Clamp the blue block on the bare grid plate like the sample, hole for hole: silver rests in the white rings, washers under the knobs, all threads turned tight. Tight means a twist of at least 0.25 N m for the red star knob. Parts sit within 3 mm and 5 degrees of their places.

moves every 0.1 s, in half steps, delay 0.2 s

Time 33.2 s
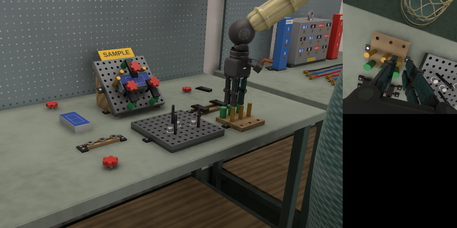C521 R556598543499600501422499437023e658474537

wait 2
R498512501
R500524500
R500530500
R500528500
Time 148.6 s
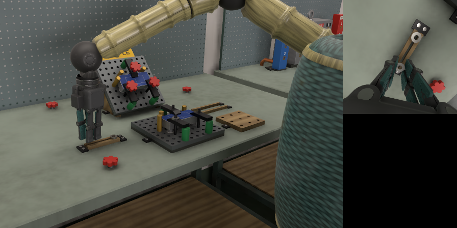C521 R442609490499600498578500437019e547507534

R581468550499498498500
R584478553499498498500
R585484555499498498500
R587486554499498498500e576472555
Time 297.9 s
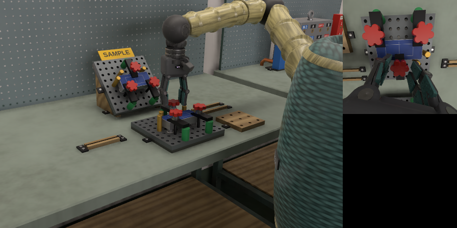C521 R504595529500600499406500466050e595527607

R500498500500400500500
R499500498500400500500
R500500496500400500500e495516504
R501500497500400500500
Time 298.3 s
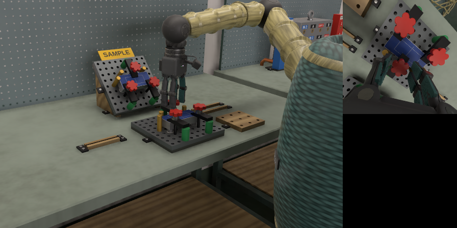C521 R504595529500600499461499408053e594530608

R500500500500400500500
R500498500500400500500
R501498497500400500500e497514504
R502500499500400500500
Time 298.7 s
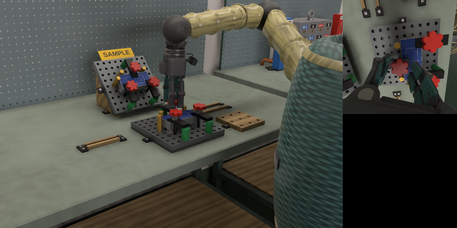C521 R504595528500600499526499404053e594533609

R500502500500400500500
R500500500500400500500
R499498498500400500500e496510502
R501498497500398500500
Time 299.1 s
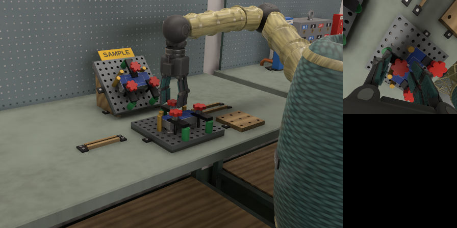C521 R504595529500600499585500448053e594535610

R500500500500398500500
R500500500500400500500
R502498499501402502500e498512501
R501498497501400502500
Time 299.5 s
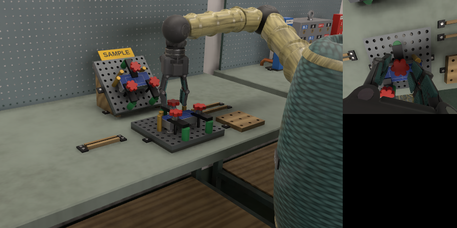C521 R504595528500600499595500531053e593537610

R500500500500400500500
R500500500500406500460
R499500498500442500460
R499502498502486499460
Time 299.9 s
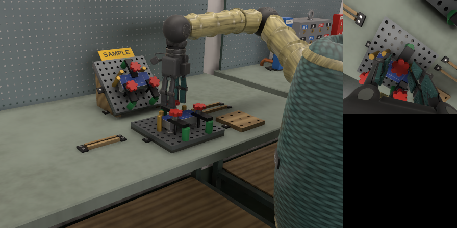C521 R504595528500600499548501588053e593538610

R499502498500540500490e497502499
R499502498500582500490
R499502498500598500490
R499502498500602500500
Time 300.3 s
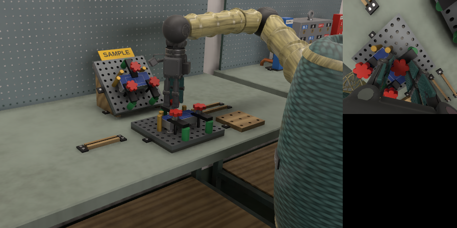C521 R504595529500600499529501596040e593539611

R499502498500604500500e500498500
R499500498500604500500
R499500498500602500500
R499500498500600500500
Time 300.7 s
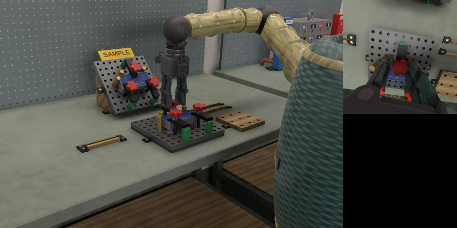C521 R504595528500600499590500544040e593537610

R499500498500600500500
R499500498500602500500e502494499
R499500498500600500500
R499500498500600500500
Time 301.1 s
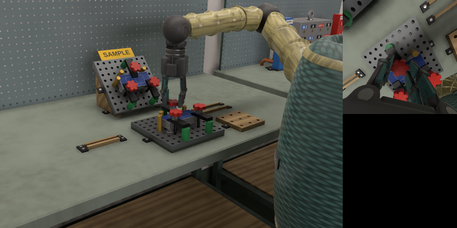C521 R504595529500600499595500469040e593535610

R499500498500600500500
R499500498500600500500e502494499
R499500498500600500500
R499500498500602500500
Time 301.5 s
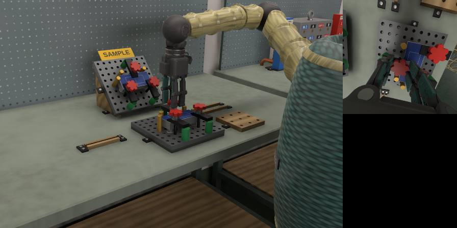C521 R504595529500600499548499412040e594533609

R499500498500600500500e501490497
R499500498500600500500
R499500498500600500500
R501500497500600500500e502488495
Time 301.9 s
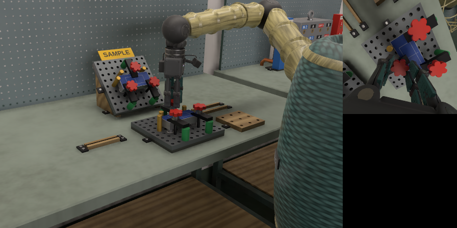C521 R504595529500600499483499401040e594531609

R501500497500600500500
R501500497500594500500e499488494
R501500497500558500500
hold
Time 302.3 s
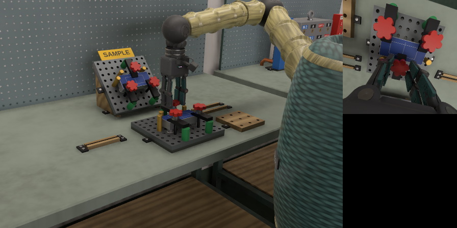C521 R504595529500600499414500448040e595528608

hold
R499500498500500500500
R499500498500494500513
R499500498500458500500
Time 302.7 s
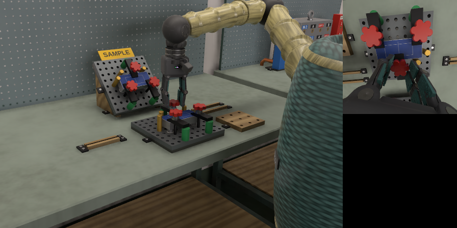C521 R504595529500600499404500472040e595527607

R499500498500418500500e495514504
R501500497500402500500
R500500500500400500500
R499498498500400500500e497514504
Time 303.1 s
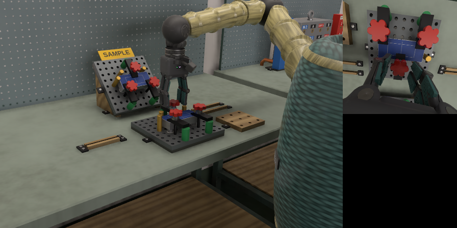C521 R504595529500600499412500452053e595528608

R499498498500400500500
R500500500500400500500
R502500499500400500500e497514504
R501500497501400502500
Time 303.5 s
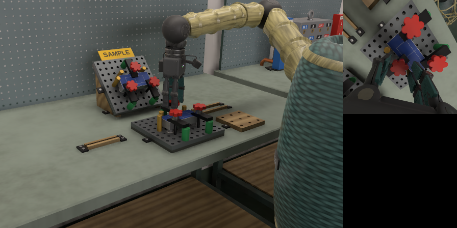C521 R504595528500600499470499405053e594531609

R499500498501400502500
R499498498500400500500
R501498497502402499500e495512504
R502500499502400499500
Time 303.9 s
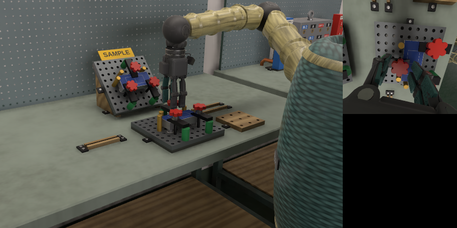C521 R504595528500600499553500415053e594534609

R500500500500400500500
R500500500500400500500
R501500497500400500500
R499500498500398500500e496512502
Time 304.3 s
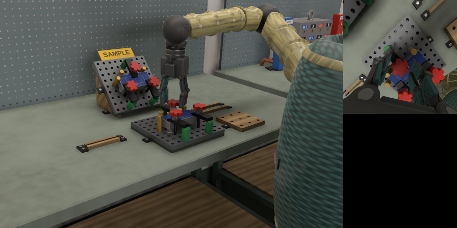C521 R504595528500600499597500474053e593536610

R500498500500400500500
R500500500500400500500
R502500499500398500500
R500500500500398500500e499512503
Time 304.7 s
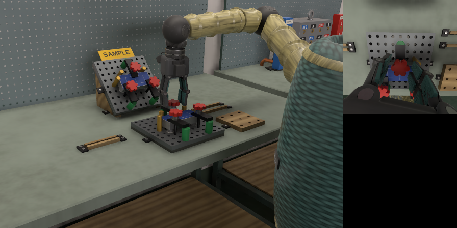C521 R504595528500600499592500539053e593538610

R500500500500408500460
R500500500500444500460
R501500497500488500460
R499500498502538499460
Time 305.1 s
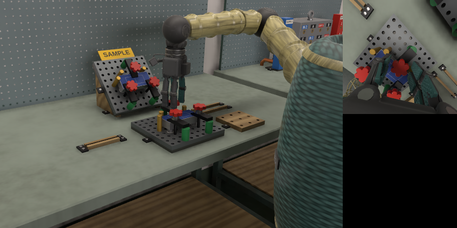C521 R504595529500600499540501592053e593539611

R499500498500580500500
R499500498500600500500e499496498
R501500497500602500500
R499500498500600500500
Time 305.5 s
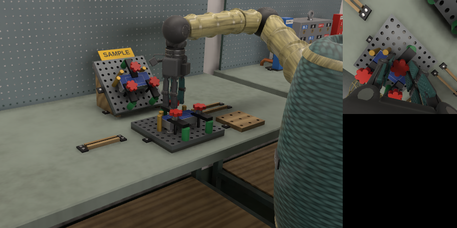C521 R504595529500600499552501586040e593539611

R499500498500602500500
R499500498500602500500e499496498
R499500498500600500500
R499500498500600500500
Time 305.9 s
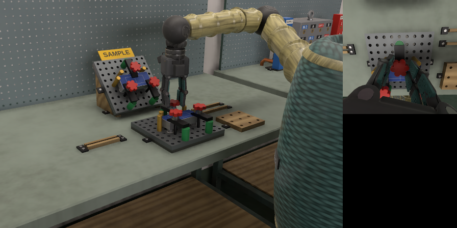C521 R504595529500600499594500535040e593537610

R499500498500600500500
R499500498500600500500
R499500498500602500500e498492496
R499500498500602500500
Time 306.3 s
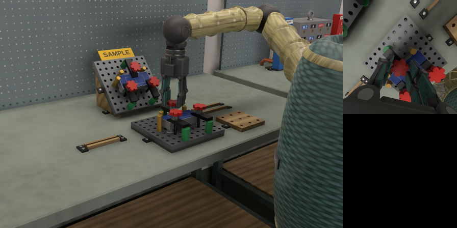C521 R504595529500600499588500452040e594535610

R499500498500600500500
R499498498500600500500
R499498498500598500500e501492497
R499498498500600500500
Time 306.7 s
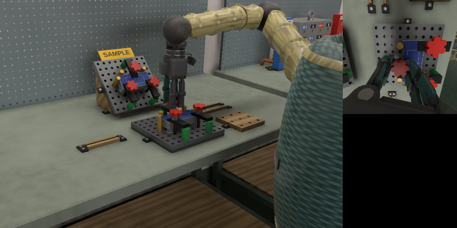C521 R504595529500600499530499405040e594533609

R499498498500600500500
R499498498500602500500e501490497
R499498498500600500500
R499498498500600500500
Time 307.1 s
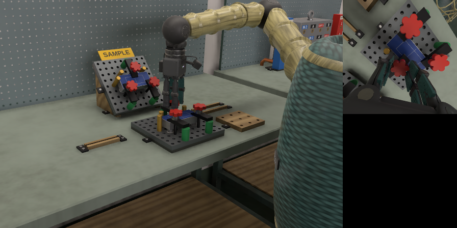C521 R504595529500600499456499410040e594530608

R499498498500594500500e503488496
R499498498500558500500
hold
hold
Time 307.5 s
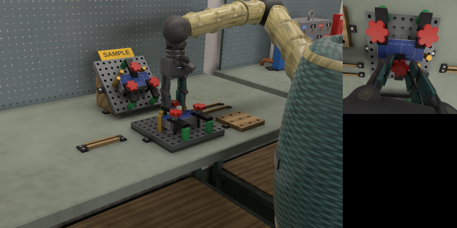C521 R504595529500600499407500463040e595528608

R499498498500500500500
hold
R499498498500492500513
R499498498500458500500
R499500498500420500500
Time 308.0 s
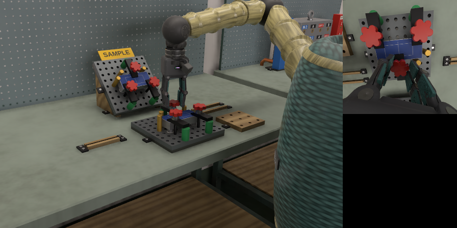C521 R504595529500600499404500472040e595528607

R502500499500402500500e495518504
R502500499500400500500
R500500500500400500500
R499498498500398500500e497514504
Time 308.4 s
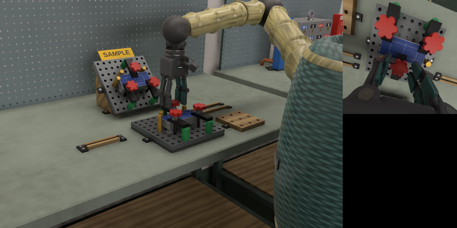C521 R504595528500600499430500429053e594529608

R499498498500400500500
R500500500500400500500
R499500498500400500500
R501500497500400500500e497512504
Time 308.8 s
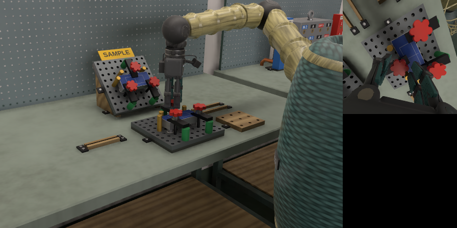C521 R504595528500600499498499400053e594532609

R501500497500400500500
R502500499500400500500
R500498500500400500500e497512504
R499498498500400500500
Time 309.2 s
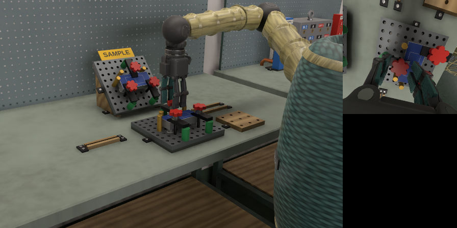C521 R504595528500600499567499426053e594534609

R500500500500400500500
R502500499501400502500
R501500497501400502500e499512503
R499500498500400500500
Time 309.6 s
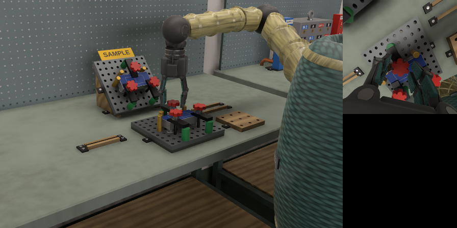C521 R504595528500600499599500484053e593536610

R500500500500402500500
R500500500500400500500
R502498499502400499500e496510502
R499498498502408499500
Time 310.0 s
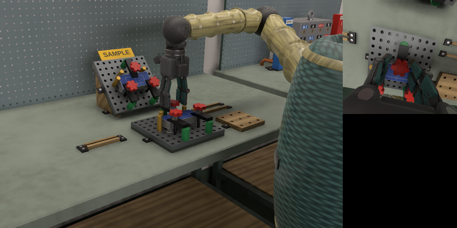C521 R504595528500600499583501556053e593538610

R499500498500442500500
R500500500500478500500
hold
R499498498500502500460
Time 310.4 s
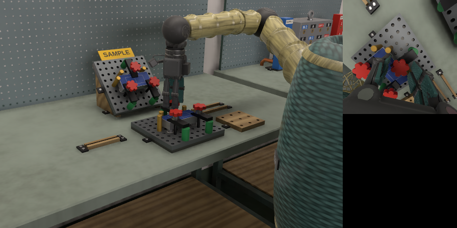C521 R504595528500600499525501597053e592539611

R499500498500502500460
R502500499500500500460
R501502497500500500490
R501502497500506500490
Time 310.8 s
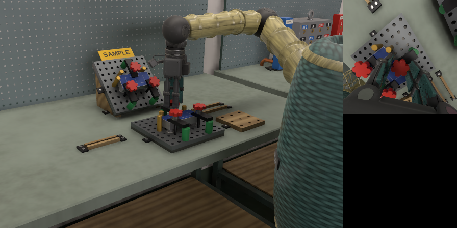C521 R504595528500600499524501597043e592539611

R501502497500542500490
R501502497500580500500
R501502497500598500500
R501502497500602500500e500498500
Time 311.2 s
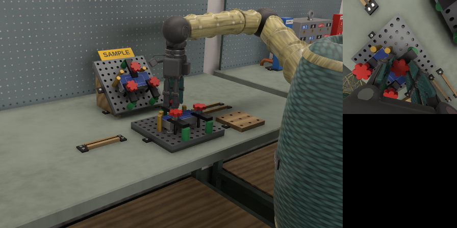C521 R504595529500600500537500593040e593539611

R501502497498602501500
R499500498500492500500
hold
hold
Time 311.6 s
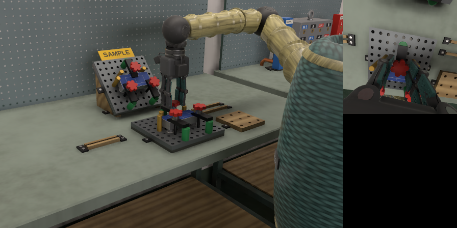C521 R504595529500600499589500545039e593538610

hold
hold
R501500497500512500500
R501500497500526500500
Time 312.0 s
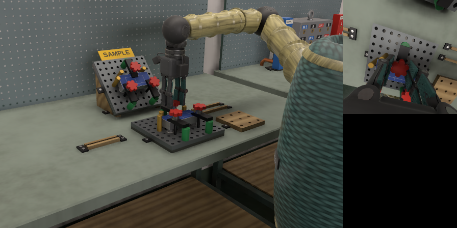C521 R504595529500600499578500563039e593538610

R501500497500532500500
R499500498500534500500
R499500498500534500500
R499500498500532500500
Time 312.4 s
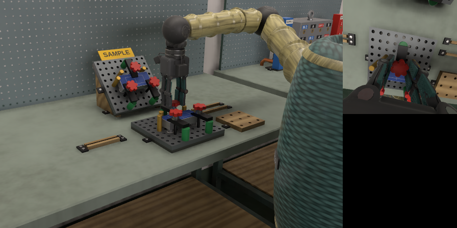C521 R504595529500600499586500551039e593538610

R499500498500522500500
hold
hold
hold
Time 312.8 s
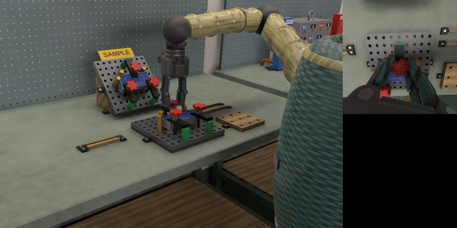C521 R504595529500600500594500534039e593537610

hold
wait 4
R499498498500512500500
R499498498500520500500
R499498498500526500500
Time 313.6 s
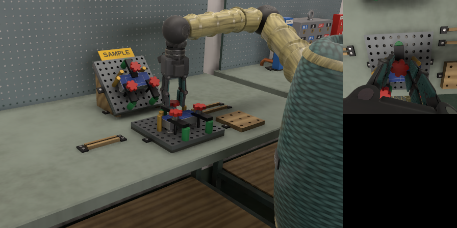C521 R504595529500600500594500533039e593537610

R499498498500526500500
R499498498500526500500
R499498498500526500500
R499498498500518500500
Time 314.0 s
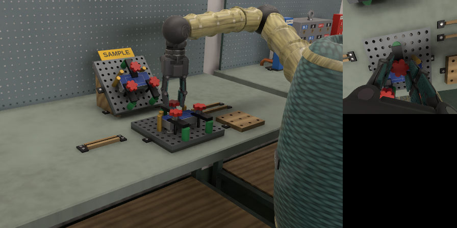C521 R504595529500600500598500520039e593536610

R499498498500510500500
hold
hold
hold
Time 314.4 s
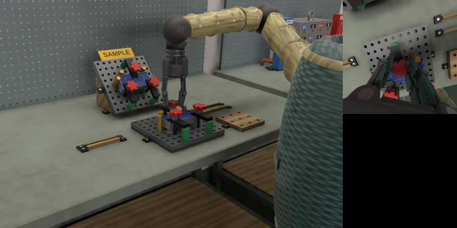C521 R504595529500600500599500510039e593536610

hold
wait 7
R499498498500504500514
hold
hold
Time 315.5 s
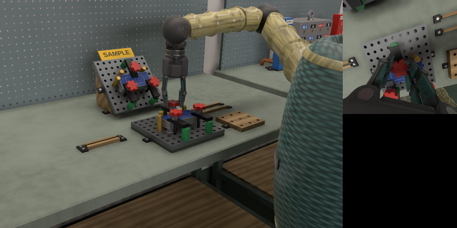C521 R504595529500600500600500509039e593536610

R501500497
R501494497
R499480498
R499460498e502494499
